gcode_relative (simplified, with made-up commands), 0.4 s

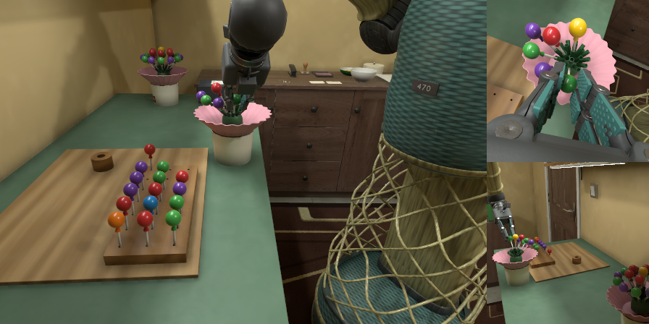R 592 -182 196, -24 -67 -70, -93 36 -3, 19. Camera 917 392 380, -46 -76 -46, -86 51 2

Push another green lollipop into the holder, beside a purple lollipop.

G91 G1 X-2.4 Y-6.5 Z-6.3 A0.0 B0.0 C0.0 S12.4
